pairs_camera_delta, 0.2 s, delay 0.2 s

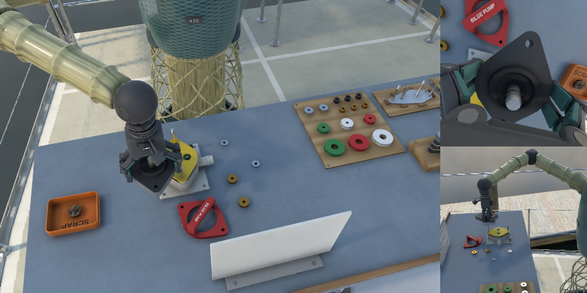R -166 56 905, 1 63 78, -97 19 -14, 106. Base. Camera 879, 0 -62 -78

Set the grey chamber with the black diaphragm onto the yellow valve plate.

position x=+40 y=-71 z=+30 rotation rx=+0.5 ry=-0.3 rz=-0.4 grip=-9 | base forward=+0 left=+0 turn_left=+0.0
